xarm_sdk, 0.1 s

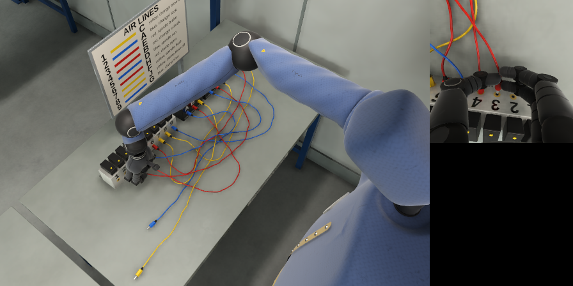R 826 22 896, 12 -4 -99, -13 99 -5, 0, tips 0 -12 158, 15 5 160, -15 10 160. Base. Camera 125 410 2230, 36 -42 -83, -76 -65 0
arm.set_servo_cartesian([826.0, 21.8, 895.6, -177.0, 6.8, -172.4])
arm.set_gripper_position(0)
arm.move_thumb(0.0, -12.2, 158.2)
arm.move_index(15.2, 5.2, 159.5)
arm.move_middle(-15.2, 10.3, 159.9)
base.move(0.0, 0.0, 0.0)

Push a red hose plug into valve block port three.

arm.set_servo_cartesian([828.2, 22.5, 893.8, -177.3, 8.4, -172.4])
arm.move_thumb(0.0, -7.7, 155.5)
arm.move_index(15.2, 2.8, 158.4)
arm.move_middle(-15.2, 6.5, 158.0)
